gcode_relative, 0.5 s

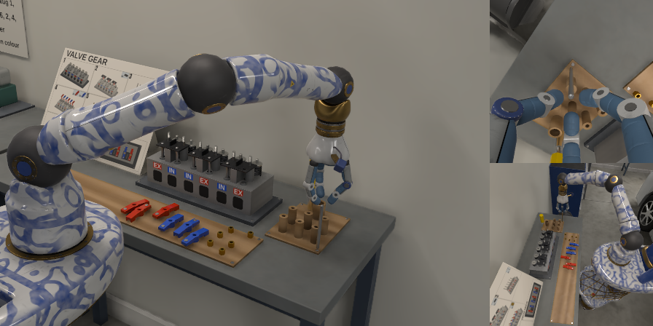R 489 -373 136, 0 0 -100, -17 99 0, 20, tips 0 -18 147, 16 9 147, -15 9 147. Base. Camera -567 -798 737, 78 46 -43, 52 -85 4

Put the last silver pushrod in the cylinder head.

G91 G1 X0.8 Y0.0 Z-20.5 A0.0 B0.0 C0.0 S21.0
